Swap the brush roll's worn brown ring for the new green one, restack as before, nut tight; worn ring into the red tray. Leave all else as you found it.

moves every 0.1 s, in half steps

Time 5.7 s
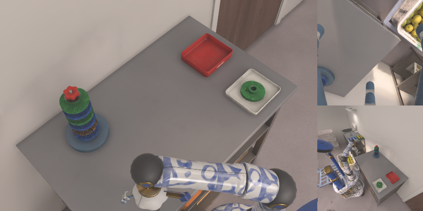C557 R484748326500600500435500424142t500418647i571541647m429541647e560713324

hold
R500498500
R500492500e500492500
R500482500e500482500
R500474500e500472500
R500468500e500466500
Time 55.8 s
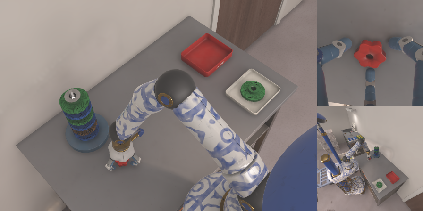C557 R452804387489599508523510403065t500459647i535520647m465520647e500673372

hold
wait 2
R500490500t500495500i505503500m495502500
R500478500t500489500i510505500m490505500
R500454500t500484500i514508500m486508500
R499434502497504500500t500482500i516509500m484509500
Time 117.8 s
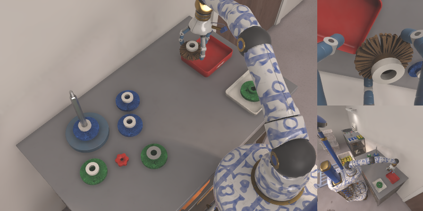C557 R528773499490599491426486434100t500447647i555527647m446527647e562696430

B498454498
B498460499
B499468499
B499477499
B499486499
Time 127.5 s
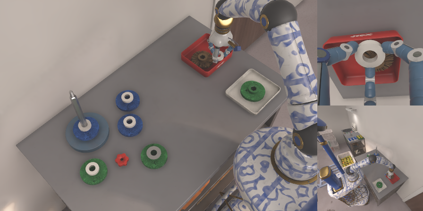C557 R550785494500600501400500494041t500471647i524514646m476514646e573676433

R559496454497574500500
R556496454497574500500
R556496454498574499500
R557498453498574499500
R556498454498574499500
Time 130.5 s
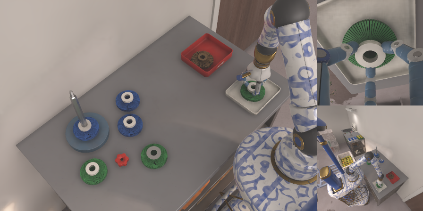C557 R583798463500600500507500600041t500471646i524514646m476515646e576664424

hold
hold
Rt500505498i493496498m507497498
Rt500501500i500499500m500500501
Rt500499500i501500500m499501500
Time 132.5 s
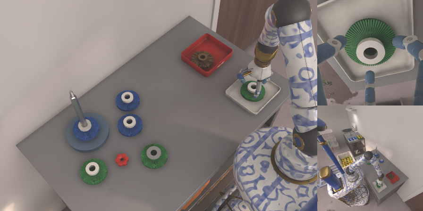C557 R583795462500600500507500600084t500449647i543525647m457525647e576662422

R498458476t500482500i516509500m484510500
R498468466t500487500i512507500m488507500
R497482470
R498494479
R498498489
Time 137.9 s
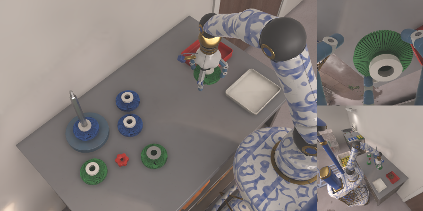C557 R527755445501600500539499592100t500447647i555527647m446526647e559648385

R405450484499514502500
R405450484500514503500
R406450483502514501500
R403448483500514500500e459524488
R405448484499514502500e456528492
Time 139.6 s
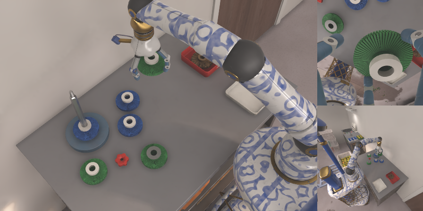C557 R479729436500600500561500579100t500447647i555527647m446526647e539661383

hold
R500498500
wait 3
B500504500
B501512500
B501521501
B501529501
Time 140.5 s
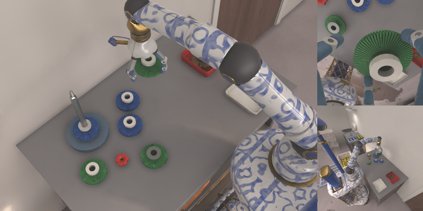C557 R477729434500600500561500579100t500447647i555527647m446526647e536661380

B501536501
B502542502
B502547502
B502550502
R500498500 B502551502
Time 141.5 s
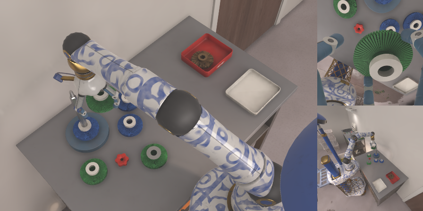C557 R439729400500600500560500580100t500447647i555527647m446526647e500661347

B501526501
B501518501
B500510500
hold
hold
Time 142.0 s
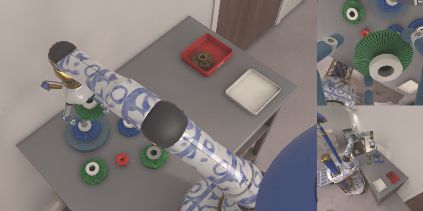C557 R432729394500600500560500580100t500447647i555527647m446526647e494661342

hold
hold
hold
hold
R500500500500496500500
R500500500500490500500
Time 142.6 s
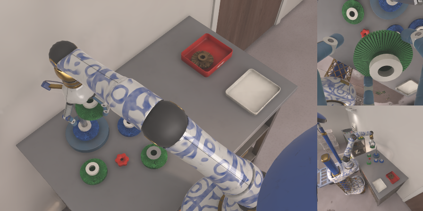C557 R432729395500600500559500581100t500447647i555527647m446526647e494661342

R502498501500480500500
R502498501500470500500
R502498501500464500500
R503498502500460500500
R503498502500460500500
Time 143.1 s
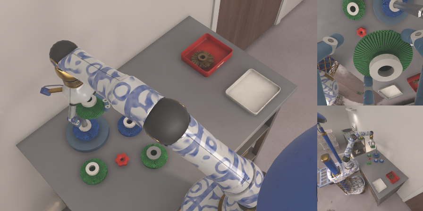C557 R433729395500600500535500594100t500447647i555527647m446526647e495660343

R505498504500460500500
R505498504500458500500
R504498505500458500500
R502498504500458500500
R502498507500460500500
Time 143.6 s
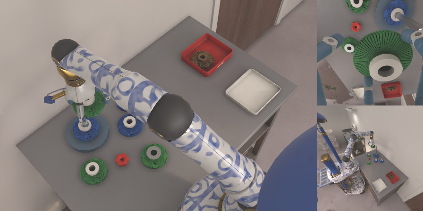C557 R434729396500600500496500600100t500447647i555527647m446526647e497659345

R504498508500460500500
R504498508500460500500
R502498507500458500500
R503498510500458500500
R503498510498458499500
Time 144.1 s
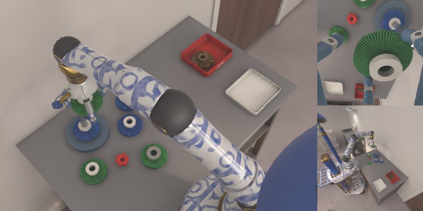C557 R434729398500600500459500591100t500447647i555527647m446526647e498659348

R503498510498460499500
R500498510500460500500
R502498511500460500500
R502498511500458500500
R501498513500458500500
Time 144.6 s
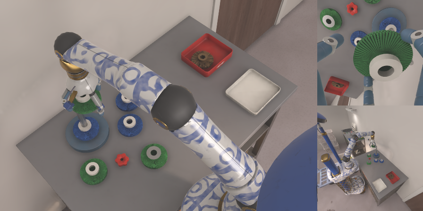C557 R435728401500600500428500569100t500447647i555527647m446526647e499660351

R497498515500462500500
R491500518500464500500
R477502528500472500500
R463502540500482500500
R454504546
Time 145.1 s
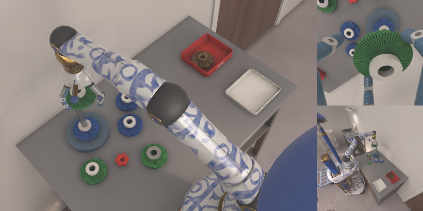C557 R430728407501600500411501546100t500447647i555527647m446526647e494668358

R451504546502498501500
R462504534502500504500
R477506521502500507500
R490502510502500507500
hold
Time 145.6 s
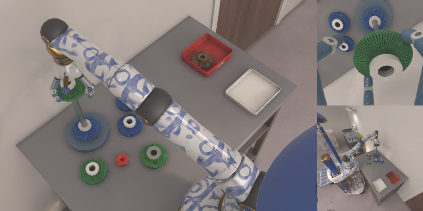C557 R422729415498600501410498544100t500447647i555527647m446526647e487685368

R499498502
hold
hold
R498502499
R497508500
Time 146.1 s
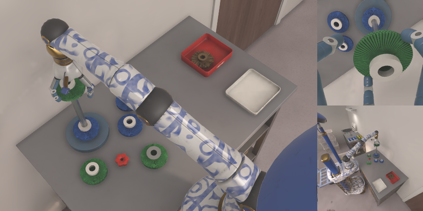C557 R422729415497600501410497544100t500447647i555527647m446526647e487684368

R497518500500500497500
R497526500
R497530500498500496500
R500526500
R502524501
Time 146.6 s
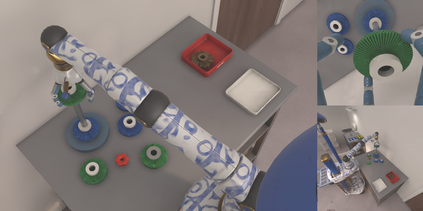C557 R421737416500600500410500544100t500447647i555527647m446526647e486688368

R500518500
R500516500
R500516500
R500512500
R502508501
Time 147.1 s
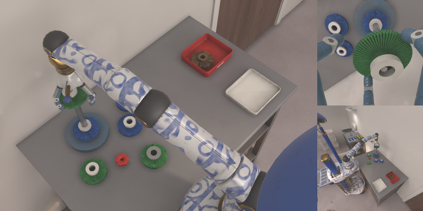C557 R421741415500600500410500544100t500447647i555527647m447526647e486686367

hold
hold
R500500500
R501502498
R502508497
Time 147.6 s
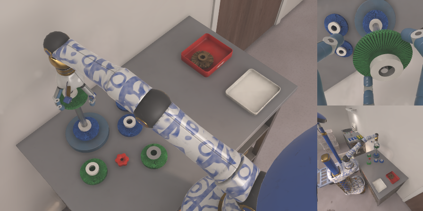C557 R421742415500600500410500544100t500447647i555527647m447526647e486686367

R502514497
R501524498502500504500
R503532500506500512500
R504532498511500523500
R505528496514500528500e535422459
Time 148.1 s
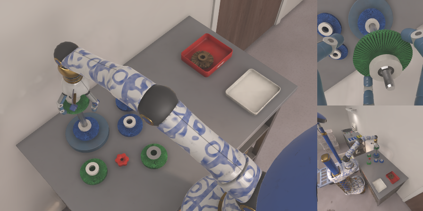C557 R421750415489599505411487544100t500447647i555527647m447526647e490676363

R505528496516500532500
R504528498517500535500
R504530498517500535500
R504534498516500529500
R503544500512500521500
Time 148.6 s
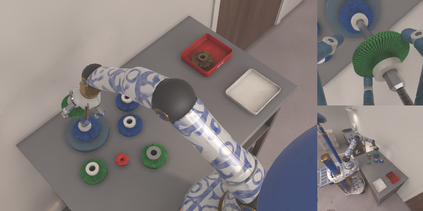C557 R421758415462591519419458540100t500447647i555527647m447526647e499662357

R503556500508500513500
R502566501502500507500
R502572501
R500574500
R500574503
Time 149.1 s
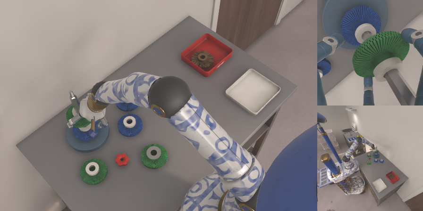C557 R421777415459589521421454539100t500447647i555527647m447526647e497668363

R500570503
R500562503
R502546501
R502530501
R502518501
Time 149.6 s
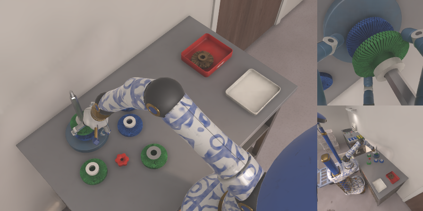C557 R421789415458589521421454539100t500447647i555527647m447526647e494676369

R500510500
R500504500
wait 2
Rt500499500i489498501m509499500
Rt500493500i496501501m503502501
Rt500487500i502505500m495507500
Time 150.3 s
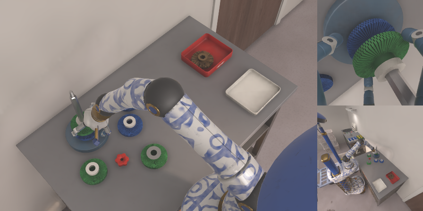C557 R421790415458588521421453539104t500443647i556528647m447527647e494677369

Rt500486500i504506500m493508500
Ri504507499m493508499
Rt500496499i503506499m496504499
Ri501502500
Rm500499500
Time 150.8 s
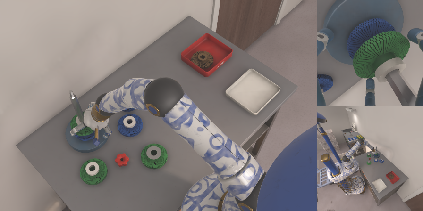C557 R421790416458589521421454539122t500432647i560535646m440535647e494677369

Rm500499500
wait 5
R500500500
hold
hold
R506496495
R516488492
R535476483
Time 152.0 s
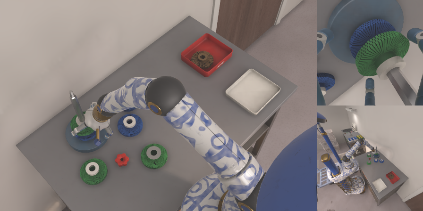C557 R423789415458588521421453539122t500432646i560535647m440534647e495675369

R551468475
R560462469
R564460470498500499500
R566470481496502492500
R564486497492504484500
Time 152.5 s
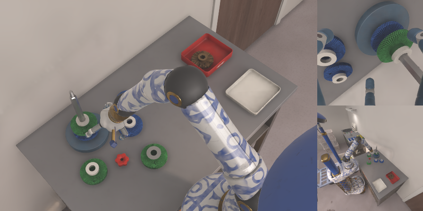C557 R440780408461590520420456541122t500432646i560535647m440534647e506662366

R560504517487504478500
R559518531484506471500
R560524539482506467500
R558526540482506467500
R556526539482506467500
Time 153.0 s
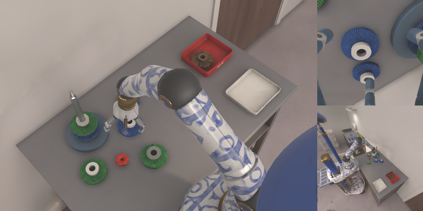C557 R456785416486599507414485549122t500431646i560535647m440534647e502665367

R549524534484506471500
R534518525490506480500
R521512515494504488500
R510504507
R503500502500500497500
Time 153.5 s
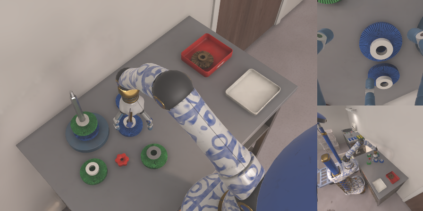C557 R463789421500600500415500553122t500431646i560535647m440534647e499673371

hold
hold
R500506500
R501514498e491508498
R501528498
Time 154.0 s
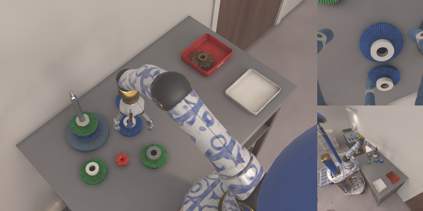C557 R463791421500600500415500553122t500431646i560535647m440534647e498674371

R500540497
R500546500
R501548498
R501540498
R500530500
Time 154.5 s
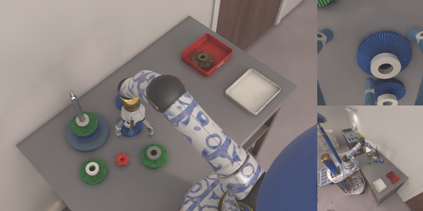C557 R463802421500600500415500553122t500431646i560535647m440534647e495681374

R500520500
R500510500
hold
hold
R502498501t500503500i498499500m503499500
R503496500t500508500i493496500m508496500
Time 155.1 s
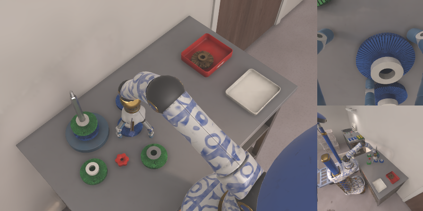C557 R464804421500600500415500553120t500433646i559534647m441534646e494682375

Rt500503501i498499501m502499501
R500500500t500504501i494496501m506497501
Rt500506501i490494501m510495501
Rt500508501i488493501m512493501
R500500500t500507500i488494500m512494500
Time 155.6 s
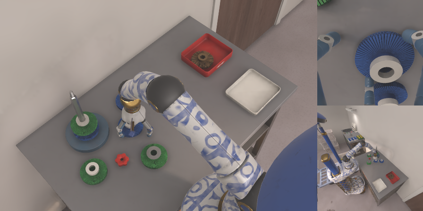C557 R464804421500600500415500553106t500442648i555529647m446529647e495682375

hold
hold
hold
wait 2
R500490500
R500478500
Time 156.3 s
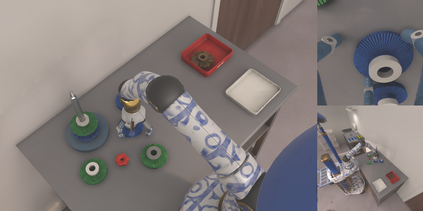C557 R464804421500600500415500553102t500445647i555527647m446527647e495682375

R500454500
R500430500
R496412499
R488402499m511498501
R481394499
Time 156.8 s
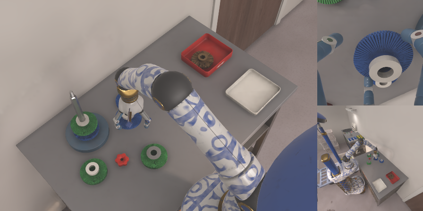C557 R462785421500600500415500552102t500445647i555527647m446527647e499671369

R480392497500498500500i489498501
R478390496
R477390498
R477388498
R475390497498498499500
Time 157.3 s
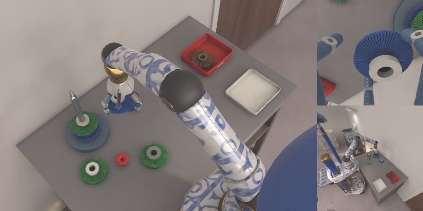C557 R457755420500600501414499552102t500445647i555527647m446527647e504661362

R471396496
R461404496
R442420492
R424440489
R411464486
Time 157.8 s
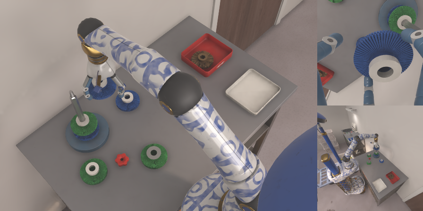C557 R444732418500600500414500551102t500445647i555527647m446527647e501663361

R405484487
R409498488
R421506489
R446508490500498503500
R468506493501498506500
